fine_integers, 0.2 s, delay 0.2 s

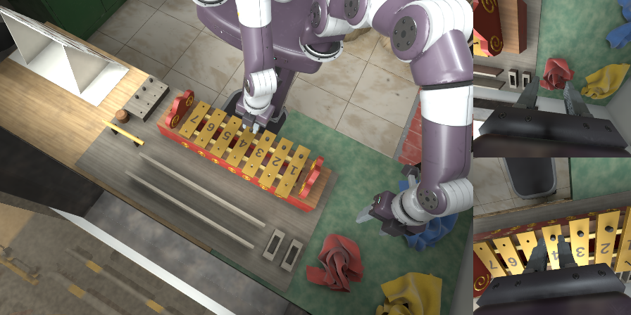R 339 125 922, -1 0 -100, -2 100 0, 24. L 458 519 1007, 10 -1 -99, -1 100 -1, 50. Base. Camera 716 249 1675, -33 -14 -93, -50 87 5
33864,12544,92235,307,-31345,55,2408,45817,51933,100655,-125,30415,-108,4959,0,0,0

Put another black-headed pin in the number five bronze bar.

33537,6496,95387,307,-31334,78,2408,45818,51923,100650,-125,30413,-93,4959,-9,11,1
